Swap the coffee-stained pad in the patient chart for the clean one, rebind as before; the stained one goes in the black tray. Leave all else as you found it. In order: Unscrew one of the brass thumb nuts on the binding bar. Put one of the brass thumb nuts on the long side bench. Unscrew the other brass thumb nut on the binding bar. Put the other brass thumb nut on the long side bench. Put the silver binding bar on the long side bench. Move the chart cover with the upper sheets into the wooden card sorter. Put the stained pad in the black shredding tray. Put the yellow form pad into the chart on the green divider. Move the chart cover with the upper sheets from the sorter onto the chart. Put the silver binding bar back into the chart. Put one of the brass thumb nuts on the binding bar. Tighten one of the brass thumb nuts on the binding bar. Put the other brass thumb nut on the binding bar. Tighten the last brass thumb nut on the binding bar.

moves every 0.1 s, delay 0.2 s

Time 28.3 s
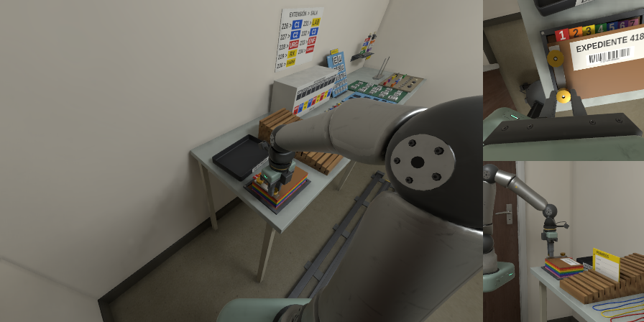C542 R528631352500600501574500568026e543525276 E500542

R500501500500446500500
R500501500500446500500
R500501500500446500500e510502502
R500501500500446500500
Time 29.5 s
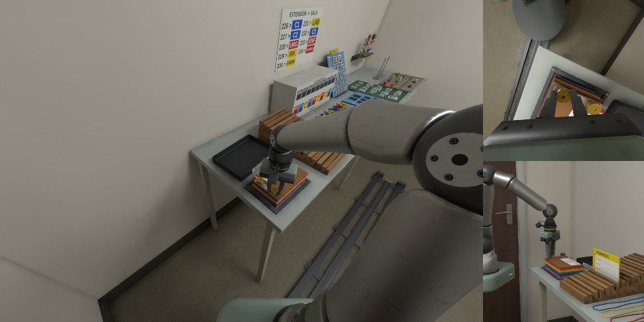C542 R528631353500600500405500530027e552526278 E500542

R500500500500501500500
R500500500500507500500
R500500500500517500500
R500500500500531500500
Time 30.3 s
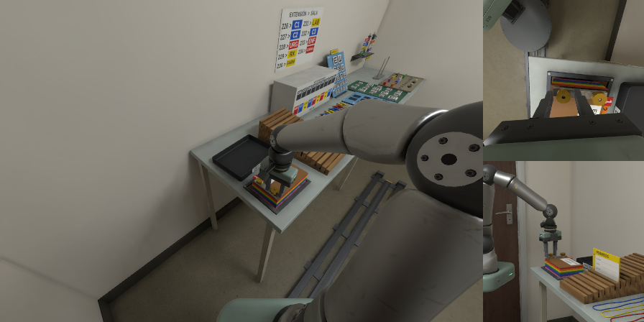C542 R528631352500600500426500567042e549526277 E500542

R500500500500554500500
R500500500500554500500
R500500500500554500500
R500500500500554500500
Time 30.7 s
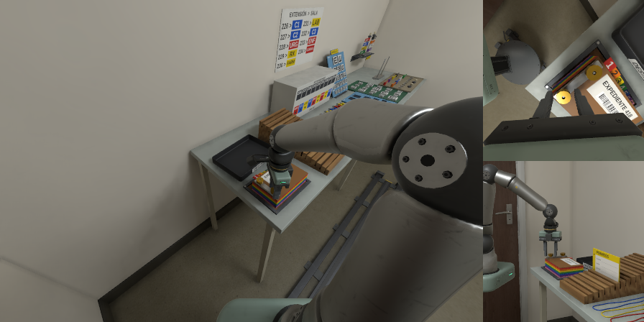C542 R528631352500600500500500600042e545525277 E500542

R500500500500554500500
R500500500500554500500
R500500500500554500500
R500500500500554500500
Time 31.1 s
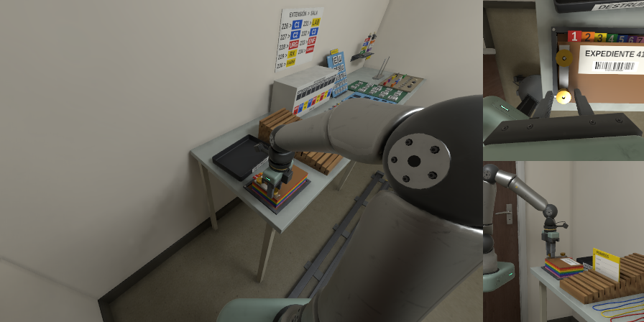C542 R528631352500600500566500575042e542525277 E500542

R500500500501554500500
R500500500501554500500
R500500500500554501500
R500500500500554501500e502500501
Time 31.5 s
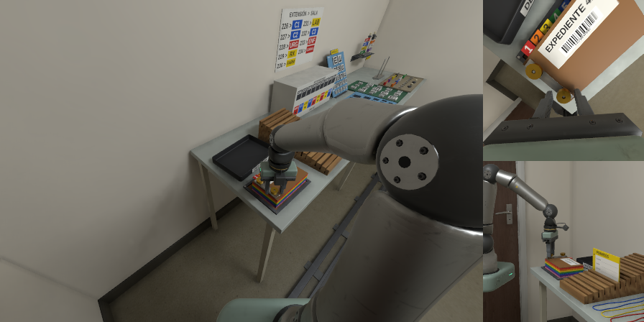C542 R528631352501600501600500491042e540525276 E500542

R500500500500554500500
R501500500500554500500
R499500500500554501500
R500500500500554501500
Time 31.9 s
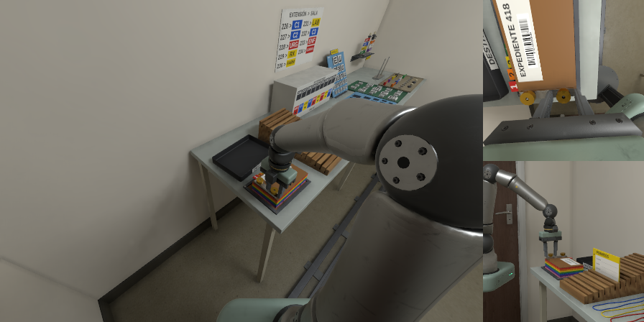C542 R528631352500600500560500420042e540525276 E500542

R500500500500554500500
R500500500500554500500
R500500500500553500500
R500500500500548500500
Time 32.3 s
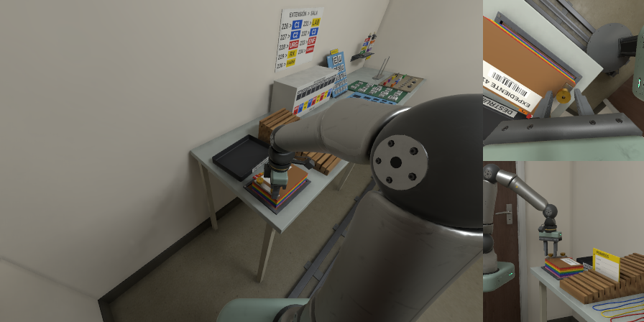C542 R528631352500600500491500400042e539525276 E500542

R500500500500541500500
R500499500500528500500
R500499500500514500500
R500499500500505500500
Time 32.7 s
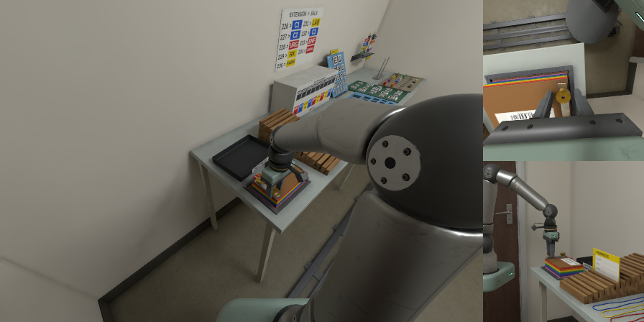C542 R528631352500600500420500440042e538525276 E500542

R500500500
hold
hold
R500500500500500500460
R500500500500500500460
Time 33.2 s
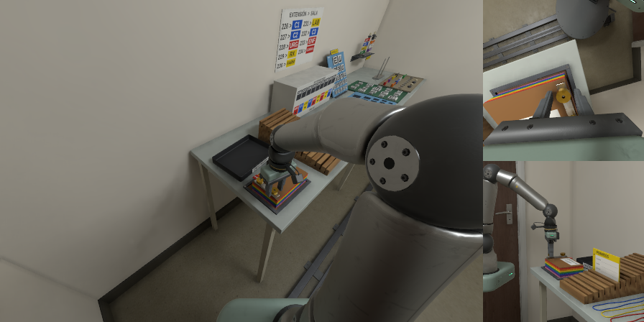C542 R528631352500600500413500451042e538524276 E500542

R500500500500500500460
hold
R500500500500496500500
R500500500500488500500
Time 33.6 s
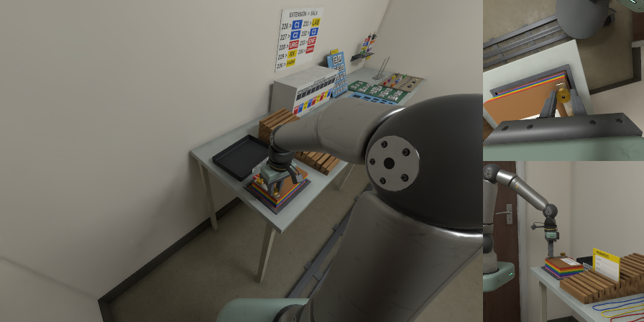C542 R528631352500600500413500451026e538524276 E500542

R500500500500476500500
R500500500500462500500
R500500500500452500500
R500500500500448500500
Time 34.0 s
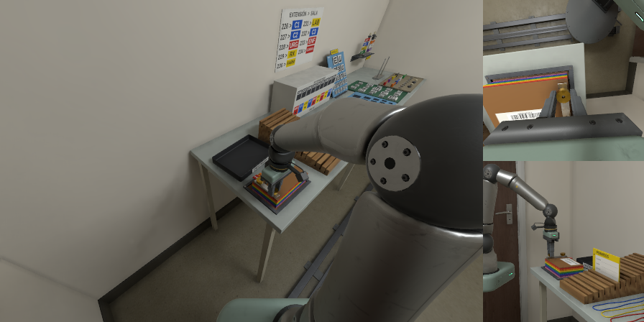C542 R528631352500600500430500429026e538525276 E500542

R500500500500447500500
R500500500500446500500
R500500500500445500500e505501500
R500500500500446500500
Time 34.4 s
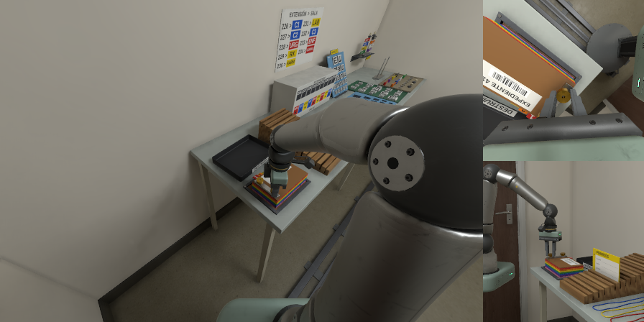C542 R528631352500600500502500400026e538525276 E500542

R500500500500446500500
R500500500501446500500
R500500500500446500500
R500500500500446499500
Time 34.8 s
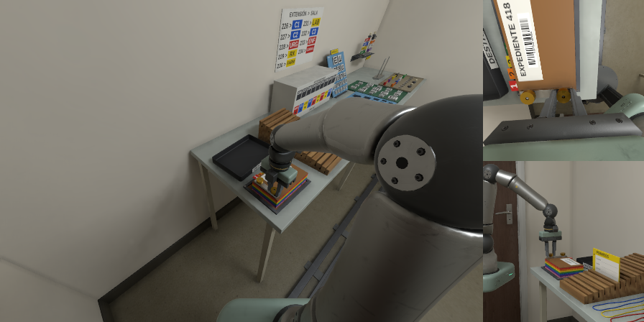C542 R528631352500600500576500434026e540525276 E500542

R500500500500446500500
R500500500500446500500
R500501500500446499500
R500501500500446499500e507501502
